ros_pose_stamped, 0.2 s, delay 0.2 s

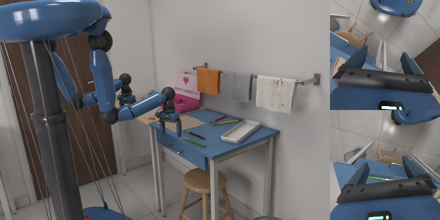R 315 -417 882, 0 0 -100, 0 100 0, 94. L 384 -62 932, 0 0 -100, 0 100 0, 94. Base. Camera -832 -1184 1431, 79 55 -29, 55 -83 -7
right_pose: {position: {x: 0.3152, y: -0.4168, z: 0.8820}, orientation: {x: 0.000, y: 1.000, z: 0.000, w: 0.001}}
right_gripper: {position: 0.0940}
left_pose: {position: {x: 0.3837, y: -0.0619, z: 0.9318}, orientation: {x: 0.000, y: 1.000, z: -0.001, w: 0.001}}
left_gripper: {position: 0.0940}
base: {forward: 0.0000, left: 0.0000, turn_left: 0.000}

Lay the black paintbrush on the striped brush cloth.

right_pose: {position: {x: 0.3168, y: -0.4172, z: 0.8814}, orientation: {x: 0.000, y: 1.000, z: 0.000, w: 0.000}}
left_pose: {position: {x: 0.3853, y: -0.0620, z: 0.9314}, orientation: {x: 0.000, y: 1.000, z: 0.000, w: 0.000}}
base: {forward: 0.0339, left: -0.0063, turn_left: -0.056}
